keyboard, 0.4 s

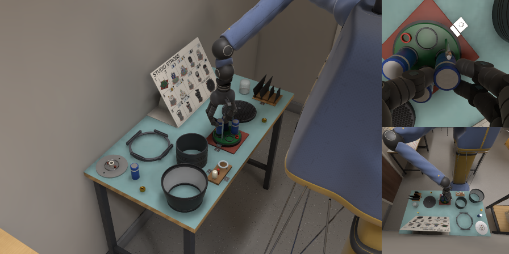R 138 1191 1448, -2 100 0, -97 -2 -23, 23, tips 0 -24 175, 15 22 178, -15 21 177. Base. Camera 2070, 0 65 76, 100 0 0

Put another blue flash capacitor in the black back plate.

> d1 f2 x14
